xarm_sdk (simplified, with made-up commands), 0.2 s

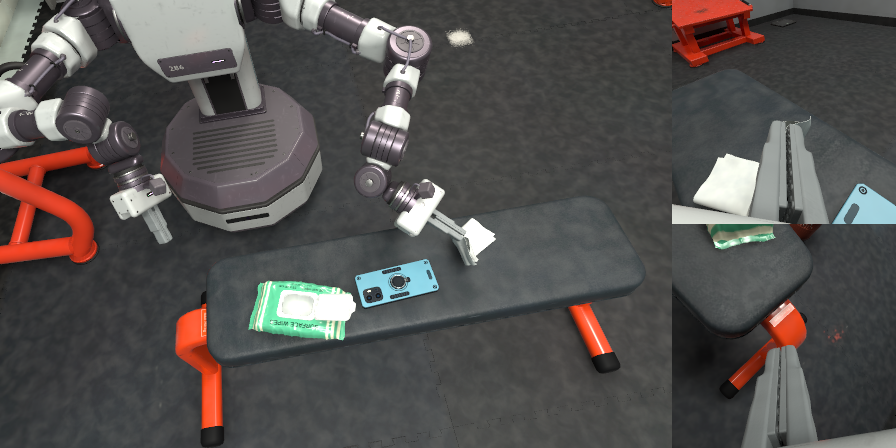R 575 -95 510, 60 18 -78, 75 -45 48, 0. L 678 519 498, 62 73 -31, 65 -69 -32, 2. Camera 1094 235 1301, -53 3 -85, 16 98 -7
right.set_servo_cartesian([574.8, -94.5, 510.3, 148.3, -24.3, 73.3])
right.set_gripper_position(0)
left.set_servo_cartesian([678.0, 519.1, 498.4, -133.6, -63.5, 0.1])
left.set_gripper_position(12)

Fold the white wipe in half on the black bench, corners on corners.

right.set_servo_cartesian([574.6, -94.4, 510.5, 148.4, -24.4, 73.3])
left.set_servo_cartesian([677.0, 521.7, 503.1, -134.5, -64.1, 0.4])
left.set_gripper_position(8)
